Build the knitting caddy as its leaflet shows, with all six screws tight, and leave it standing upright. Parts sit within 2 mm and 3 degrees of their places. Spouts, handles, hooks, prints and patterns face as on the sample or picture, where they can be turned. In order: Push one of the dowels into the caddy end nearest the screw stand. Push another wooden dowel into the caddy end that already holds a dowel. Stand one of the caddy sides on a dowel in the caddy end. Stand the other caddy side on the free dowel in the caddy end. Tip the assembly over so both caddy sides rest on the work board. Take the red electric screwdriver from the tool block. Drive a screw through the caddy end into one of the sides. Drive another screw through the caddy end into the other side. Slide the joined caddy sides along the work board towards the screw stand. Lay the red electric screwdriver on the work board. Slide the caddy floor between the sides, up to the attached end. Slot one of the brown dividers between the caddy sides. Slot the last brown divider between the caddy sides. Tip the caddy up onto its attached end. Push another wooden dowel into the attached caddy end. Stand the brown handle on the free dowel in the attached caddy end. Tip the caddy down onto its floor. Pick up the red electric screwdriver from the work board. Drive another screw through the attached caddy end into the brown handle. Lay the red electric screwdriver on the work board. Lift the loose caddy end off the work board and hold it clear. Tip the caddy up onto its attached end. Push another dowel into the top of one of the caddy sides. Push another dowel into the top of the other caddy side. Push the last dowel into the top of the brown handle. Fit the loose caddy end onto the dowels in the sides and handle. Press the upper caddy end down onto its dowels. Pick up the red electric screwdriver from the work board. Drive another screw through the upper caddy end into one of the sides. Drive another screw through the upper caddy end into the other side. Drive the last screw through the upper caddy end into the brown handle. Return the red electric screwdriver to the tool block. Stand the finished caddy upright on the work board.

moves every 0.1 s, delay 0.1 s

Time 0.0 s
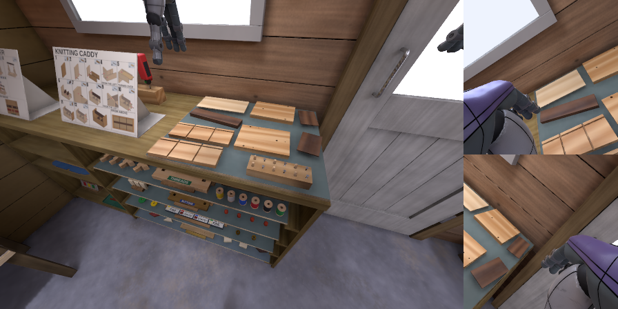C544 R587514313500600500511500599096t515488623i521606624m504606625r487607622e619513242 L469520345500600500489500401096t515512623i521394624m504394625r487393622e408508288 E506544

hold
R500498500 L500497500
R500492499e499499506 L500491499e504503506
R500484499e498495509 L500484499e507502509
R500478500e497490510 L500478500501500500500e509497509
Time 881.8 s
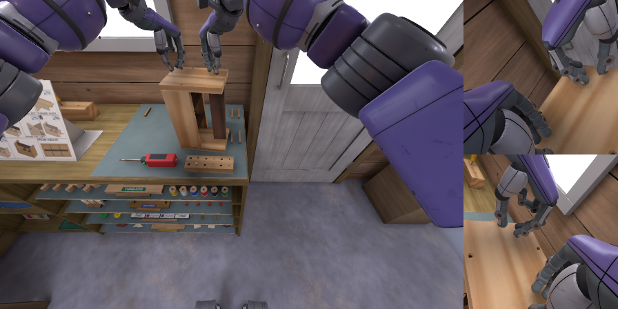C549 R486550377500600500443500582014t515532624i521561626m504561625r487562622e547524304 L455549384500600500442500419014t515468624i524439625m506439625r490460566e424524299 E501549

R500509500 L503504524
R501507500 L502504517
R500505500 L502503509e541484504
Le520492501
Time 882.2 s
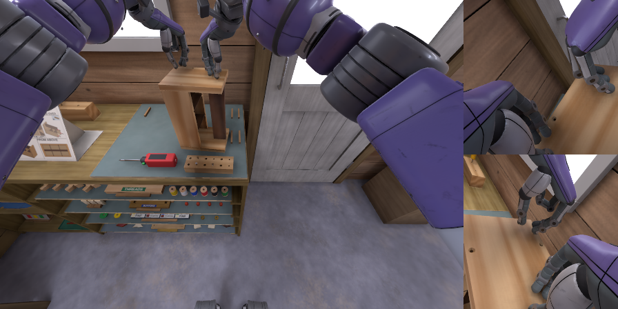C549 R486552377500600500443500582014t515532624i521561626m504561625r487562622e547526304 L457550392501600499442500419014t515468624i524439625m506439625r490460566e444517303 E501549

hold
Ri499500500 L499501501
hold
hold
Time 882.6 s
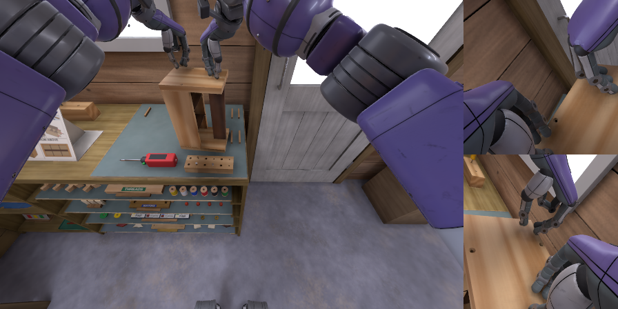C549 R486552377500600500443500582014t514532624i521561626m504561625r487562622e547526304 L457550392500600500442500419014t515468624i524439625m506439625r490460566e445517303 E501549

Rt501500501 Le504498500
Le508496500
Ri500501500
hold
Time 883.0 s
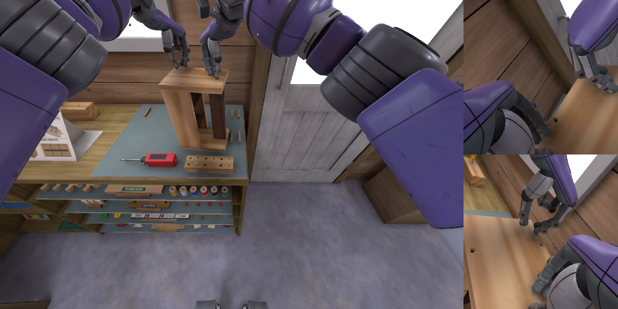C549 R486552377500600500443500582013t515533625i520561626m504561625r487562622e547526304 L457550392500600500442500418014t515468624i524439625m506439625r490460566e446516303 E501549

Ri501500500
hold
R500503500
R500500501
R500498501
Rt500498500
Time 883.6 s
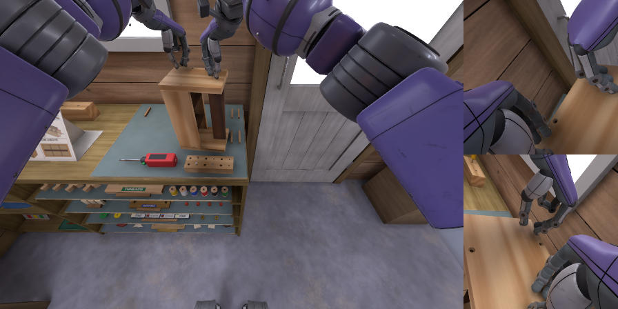C549 R486552377500600500443500582014t515533625i521561626m504561625r487562622e547525304 L457550392500600500442500418014t515468624i524439625m506439625r490460566e446516303 E501549

R500498500t500499500
hold
Rt500501500 L500500500
hold
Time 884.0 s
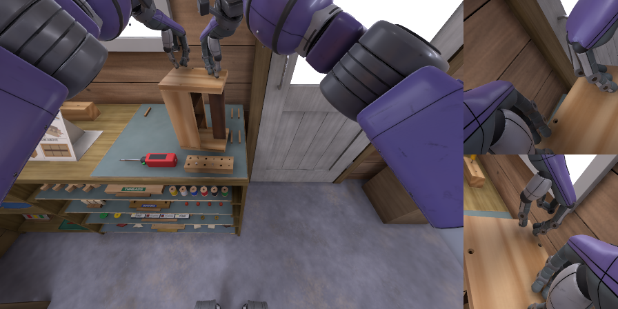C549 R486551377500600500443500582015t515532625i521561626m504561625r487562622e547525304 L457550392500600500442500419014t515468624i524439625m506439625r490460566e446516303 E501549

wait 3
R500500500
hold
hold
R500498500 L499498499e478508499
L499499492e452518496
L497503480e438525490
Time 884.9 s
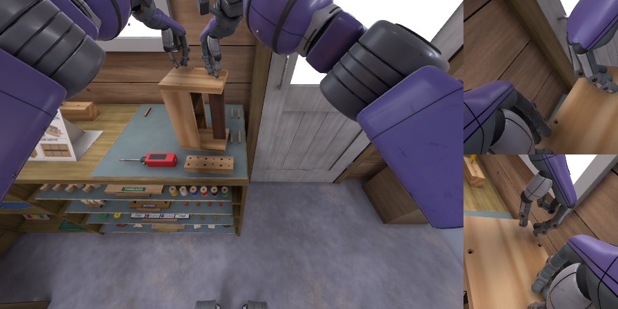C549 R486550377500600500443500582014t515533625i521561626m504561625r487562622e546525304 L456549392500600500442500418014t515468624i524439625m506439625r490460566e437519302 E501549

R499501500 L496499472
R501505499 L496501467
R501505500 L497498465
R501508500 L497499466500500500500
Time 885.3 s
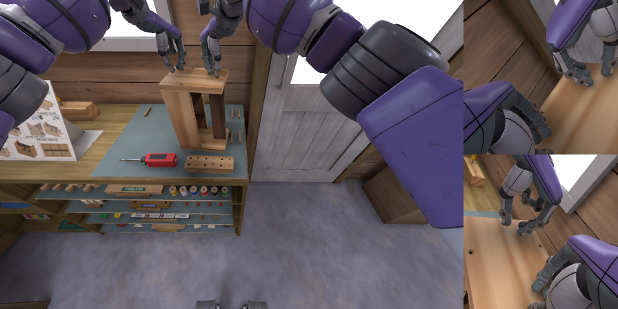C549 R486552377500600500443500582014t515533625i521561626m504561625r487562622e547526304 L455550380500600500442500418014t515468624i524439625m506439625r490460566e415527295 E501549

R499508500 L497501469
R500511500 L497503476
R500514501t500499500 L498506485
R500516502t501498500 L499508494
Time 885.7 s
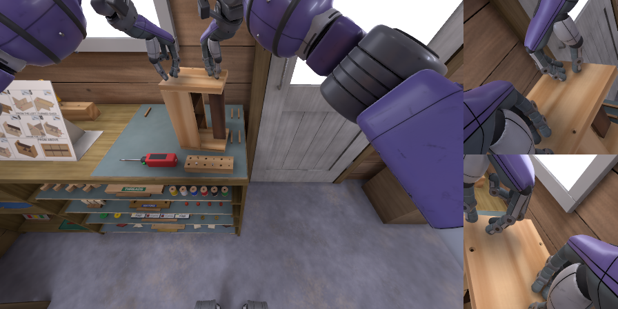C549 R486552377500600501443499582012t514534624i521561626m504561625r487562622e548526305 L453551368499600501443500418014t515468624i524439625m506439625r490460566e405530289 E501549

R500518502 L500509500
R500518502t501497501i499500500 L500510503
R500518502 L500512503
L499516502
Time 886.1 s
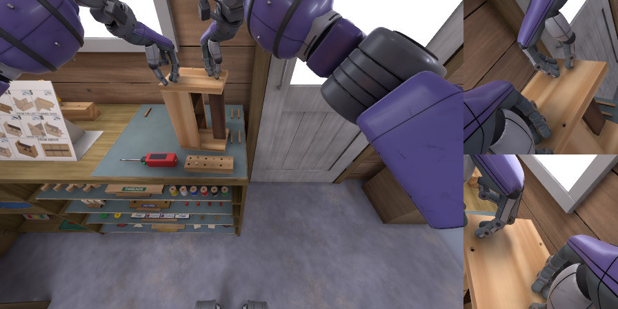C549 R486553378499600501443499582012t514534624i521561625m504561625r487562622e548527305 L454553367500600501443501418012t515468624i523440625m506440625r490460566e404532289 E501549

L499519502i500497501m500498501
Rt503496501 L499522503i501497501
L498524503t500498500i500498501m500499501
Rt503495502m501500500 L498525502t500493498i500499501m500501500r500500498
